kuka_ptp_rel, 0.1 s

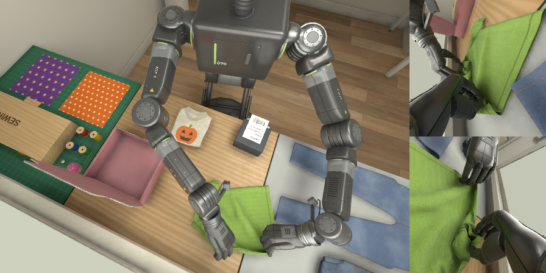R joints 86 4 -85 53 60 -41 -8, 705 53 53, 39 -15 -91, 52 85 8, 27, tips 15 26 124, 21 68 125, 4 69 125, -13 66 122, -28 68 109. L joints 69 35 -50 58 95 -63 -99, 680 236 37, 53 -4 -85, 7 100 0, 0, tips 17 -49 120, 22 -60 126, 4 -54 124, -12 -48 120, -28 -53 110. Torso joints 206. Base. Camera 613 -1 779, -36 -8 -93, -19 98 -1

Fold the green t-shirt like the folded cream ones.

R: GRIP(22.6)
R: SET_thumb({thumb_x 0.0, thumb_y 6.4, thumb_z -1.3})
R: SET_index({index_x 0.0, index_y -3.8, index_z -0.2})
R: SET_middle({middle_x 0.0, middle_y -1.4, middle_z -0.1})
R: SET_ring({ring_x 0.0, ring_y -4.0, ring_z 0.0})
R: SET_little({little_x 0.0, little_y -4.1, little_z 0.0})
